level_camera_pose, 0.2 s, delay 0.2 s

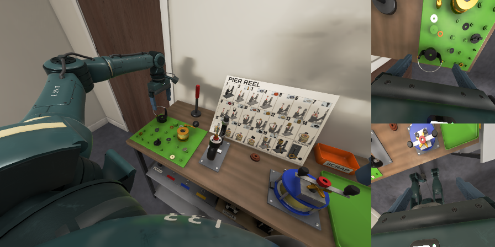R 296 165 52, 0 100 0, 80 0 -60, 110. L -123 349 583, 1 100 0, -54 0 -84, 102. Base. Head 37 40. Camera 482, 0 64 77, 100 0 0
R574541263500600500580500440110 L469587396501600500446500416102 B500500500 E500500

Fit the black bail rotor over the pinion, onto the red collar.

L466592400500600501447501415102 E499500
